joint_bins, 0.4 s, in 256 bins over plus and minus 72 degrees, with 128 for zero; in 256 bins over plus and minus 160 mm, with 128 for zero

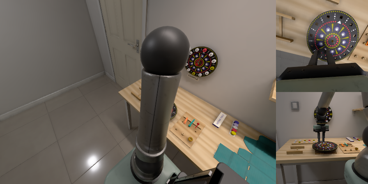R joints 42 11 -14 130 4 40 8, 247 -301 99, 0 0 -100, -92 -39 0, 27. Torso joints 459. Base. Camera -7 97 672, 53 -46 -72, -66 -76 0

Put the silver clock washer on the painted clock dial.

132 131 122 125 131 128 137 0 128 128 128 128
